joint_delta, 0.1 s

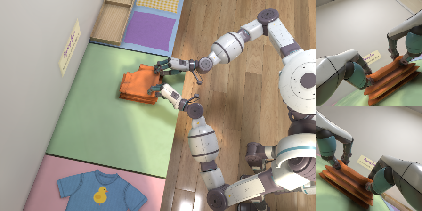R joints 85 72 -73 120 -42 -38 113, 786 -281 832, 80 18 -58, 56 13 82, 2, tips 21 45 153, 25 68 155, 7 67 156. L joints 65 12 -51 111 -35 -52 56, 790 -147 837, 79 -21 -57, -56 14 -82, 3, tips 22 -42 154, 30 -66 156, 6 -65 155. Torso joints 285. Base. Camera 654 874 2389, 5 -52 -85, -98 -19 6

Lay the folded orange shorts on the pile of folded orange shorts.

R494501500501493498504498t504531487i503477490m500488493 L493501499502494502502497t502480494i499515494m500506497 B500500500
